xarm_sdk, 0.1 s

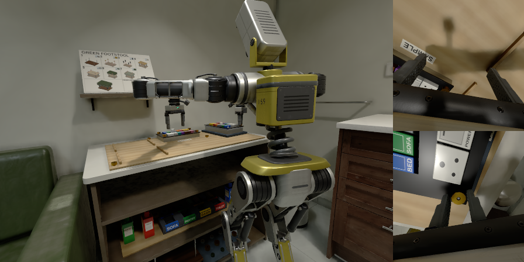R 562 -114 887, 0 0 -100, 76 -65 0, 30. L 402 364 926, 0 0 -100, -65 76 0, 110. Base. Camera -634 421 1075, 97 -17 -18, -18 -98 -4
right.set_servo_cartesian([562.3, -114.1, 887.0, -179.9, 0.0, 49.8])
right.set_gripper_position(233)
left.set_servo_cartesian([402.4, 364.1, 926.4, 180.0, 0.0, -139.4])
left.set_gripper_position(850)
base.move(0.0, 0.0, 0.0)

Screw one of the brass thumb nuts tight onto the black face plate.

right.set_servo_cartesian([562.3, -114.1, 887.0, -179.9, 0.0, 72.3])
right.set_gripper_position(1)
